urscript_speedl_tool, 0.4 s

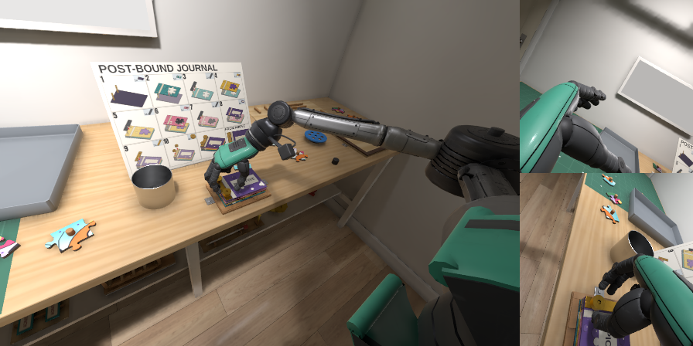R -28 374 371, -3 100 -2, -97 -4 -25, 33, tips 15 23 124, 23 70 125, 6 71 125, -10 40 66, -21 39 59. L -470 154 -114, 17 14 98, 89 41 -21, 96, tips 15 12 123, 21 -106 124, 4 -106 125, -13 -107 122, -28 -104 102. Base. Head -37 29. Camera 440, 10 64 76, 99 -15 0

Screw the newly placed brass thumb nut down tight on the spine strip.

speedl(in_tool([0.001, 0.000, 0.012, 0.00, 0.00, 0.00]), a=5) # right
rq_move(168) # right
set_thumb([0.000, 0.000, 0.000]) # right
set_index([0.000, 0.001, 0.000]) # right
set_middle([0.002, 0.000, 0.000]) # right
set_ring([0.000, 0.000, 0.000]) # right
set_little([0.000, 0.000, 0.000]) # right
speedl(in_tool([0.000, 0.000, 0.000, 0.00, 0.00, 0.00]), a=5) # left
rq_move(0) # left
set_thumb([0.000, 0.000, 0.000]) # left
set_index([0.000, 0.000, 0.000]) # left
set_middle([0.000, 0.000, 0.000]) # left
set_ring([0.000, 0.000, 0.000]) # left
set_little([0.000, 0.000, 0.000]) # left
set_base([0.000, 0.000, 0.000])
set_head([0.00, 0.00])
